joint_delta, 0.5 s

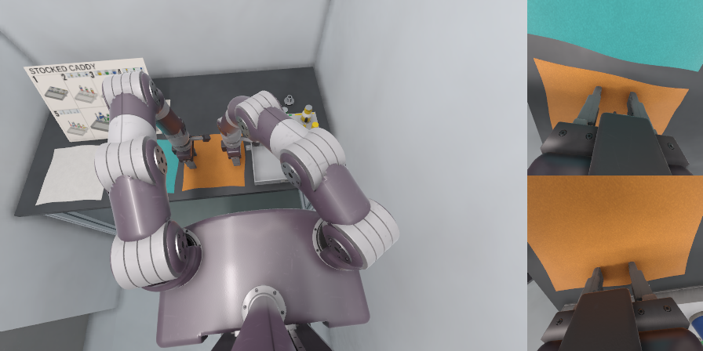R joints -32 68 23 58 0 32 -58, 467 62 13, 0 0 -100, 100 0 0, 48. L joints 7 67 11 87 -1 15 83, 472 243 13, 0 0 -100, 100 0 0, 48. Torso joints 801. Base. Head -6 66. Camera 0 -5 854, 40 -4 -91, -10 -100 0

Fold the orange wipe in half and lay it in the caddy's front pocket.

R499502501500498498503496 L500502500499501500499496 B500500500
